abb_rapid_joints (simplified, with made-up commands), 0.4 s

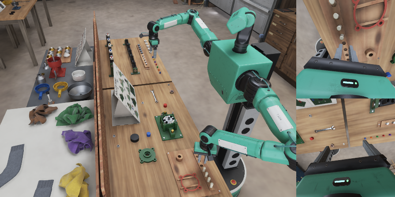R joints 0 102 4 115 103 -89 25, 436 -503 294, 0 0 -100, 0 -100 0, 110. L joints 92 81 -119 133 -109 70 -58, 366 369 74, 0 0 -100, 92 -39 0, 22. Torso joints 700. Base. Camera 818 1016 1083, -17 -76 -62, -98 22 1
T_ROB_R: MoveAbsJ [0.3,102.1,4.2,114.5,103.0,-88.9,24.8], v10, fine, tool0;
T_ROB_R: g_MoveTo 110.0;
T_ROB_L: MoveAbsJ [91.8,81.0,-118.6,133.0,-108.9,70.4,-58.0], v10, fine, tool0;
T_ROB_L: g_MoveTo 21.5;
Set_torso [699.8];
Set_base [0.0,0.0,0.0];

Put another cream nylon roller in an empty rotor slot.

T_ROB_R: MoveAbsJ [0.0,102.3,4.3,114.5,103.0,-88.8,24.7], v10, fine, tool0;
T_ROB_L: MoveAbsJ [90.7,85.2,-118.8,131.5,-109.5,69.3,-63.2], v80, fine, tool0;
